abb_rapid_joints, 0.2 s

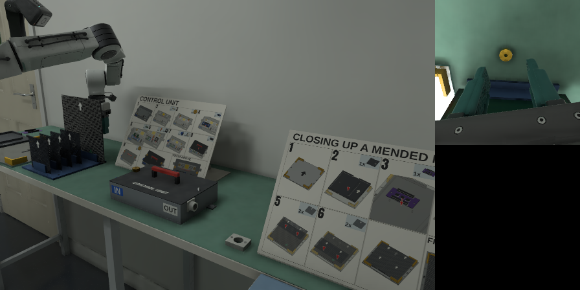R joints -11 104 -121 82 -70 63 39, 683 401 102, 0 0 -100, 71 -71 0, 50. Torso joints 447. Base. Camera 523 -1056 452, 43 86 -29, 89 -45 1
MoveAbsJ [-11.3,103.7,-121.2,81.7,-69.6,62.7,39.0], vmax, fine, tool0;
g_MoveTo 50.3;
Set_torso [446.9];
Set_base [0.0,0.0,0.0];

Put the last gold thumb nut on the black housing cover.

MoveAbsJ [-11.5,103.8,-121.2,81.7,-69.6,62.8,39.3], vmax, fine, tool0;
